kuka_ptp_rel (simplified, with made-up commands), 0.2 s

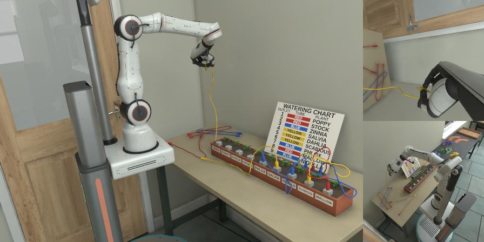R joints -3 -2 106 -99 -81 52, 569 225 1271, 61 35 -71, -50 87 0, 0, tips 25 59 154, 25 86 156, 9 65 89, -14 62 79, -31 59 72. Torso joints 589. Base. Camera -261 -1296 1558, 36 87 -33, 90 -41 -10

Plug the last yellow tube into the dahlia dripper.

; hold
